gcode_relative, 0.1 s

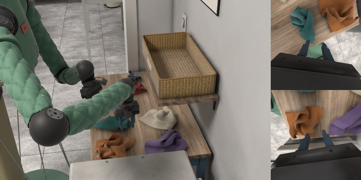R 580 -302 922, -1 4 -100, 99 14 0, 43. L 442 -124 928, 17 -14 -98, -63 -78 0, 42. Base. Camera 495 -1550 1871, 9 85 -52, 99 -12 -3

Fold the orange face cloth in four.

T1 G91 G1 X0.2 Y-7.3 Z-1.2 A-0.4 B-0.1 C0.7 S42.5
T2 G91 G1 X-0.4 Y-17.2 Z-5.4 A-0.2 B-0.4 C1.1 S41.8
